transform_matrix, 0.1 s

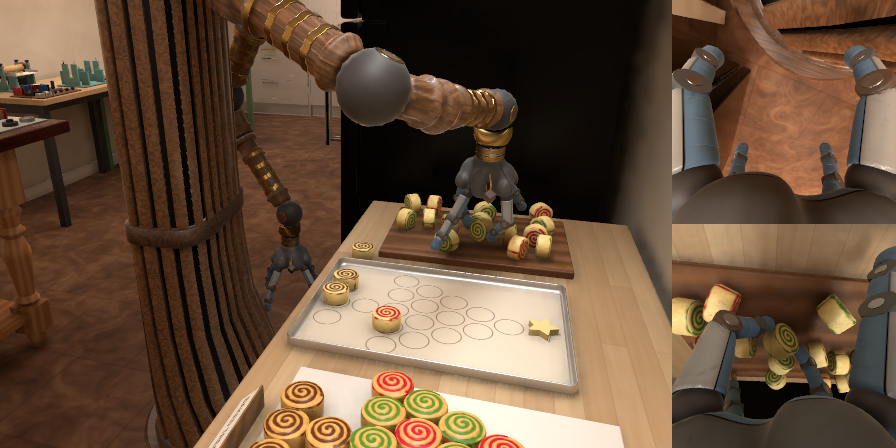R 623 -60 947, -1 18 -98, -71 69 13, 46, tips 0 -32 179, 136 0 166, 0 34 179, -137 0 165. L 65 298 524, -1 0 -100, -47 -88 0, 195, tips 0 110 179, 110 0 179, 0 -110 179, -110 0 179. Base. Camera 540 -1284 1442, -19 91 -38, 98 20 0
right matrix: -0.701 -0.714 -0.013 0.623 -0.704 0.688 0.179 -0.060 -0.119 0.134 -0.984 0.947; gripper: 0.046; thumb: 0.000 -0.032 0.179; index: 0.136 0.000 0.166; middle: 0.000 0.034 0.179; ring: -0.137 0.000 0.165
left matrix: 0.884 -0.468 -0.006 0.065 -0.468 -0.884 -0.001 0.298 -0.005 0.004 -1.000 0.524; gripper: 0.195; thumb: 0.000 0.110 0.179; index: 0.110 0.000 0.179; middle: 0.000 -0.110 0.179; ring: -0.110 0.000 0.179
base: 0.000 0.000 0.000

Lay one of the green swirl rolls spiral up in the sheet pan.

right matrix: -0.701 -0.713 -0.014 0.623 -0.703 0.688 0.179 -0.060 -0.119 0.135 -0.984 0.948; gripper: 0.031; thumb: 0.000 -0.028 0.177; index: 0.138 0.000 0.164; middle: 0.000 0.028 0.177; ring: -0.133 0.000 0.167
left matrix: 0.884 -0.467 -0.006 0.066 -0.468 -0.884 0.000 0.298 -0.005 0.003 -1.000 0.524
